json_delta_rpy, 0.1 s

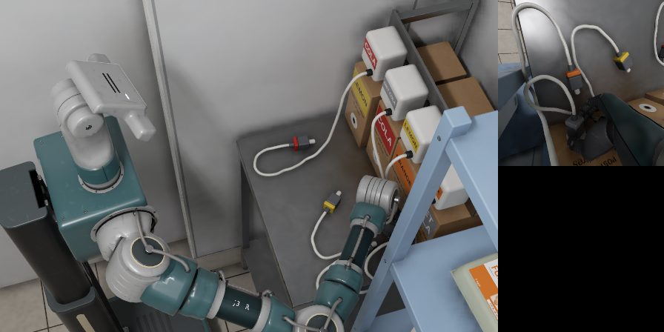R 647 -182 60, 63 -46 -62, -25 64 -73, 36, tips 19 22 124, 23 75 125, 7 73 125, -10 41 63, -22 40 56. Base. Camera 77 -665 1498, 19 47 -86, 93 -37 0

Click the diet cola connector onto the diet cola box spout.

{"arm": {"position": {"x": -4.8, "y": 2.5, "z": 8.7}, "rotation": {"roll": 0.5, "pitch": -0.4, "yaw": -0.5}, "grip": 0.58, "thumb": {"thumb_x": 1.6, "thumb_y": 2.4, "thumb_z": 0.7}, "middle": {"middle_x": -0.8, "middle_y": 1.4, "middle_z": -0.3}, "ring": {"ring_x": 0.0, "ring_y": -0.9, "ring_z": 0.2}, "little": {"little_x": 0.0, "little_y": -0.2, "little_z": 1.4}}}
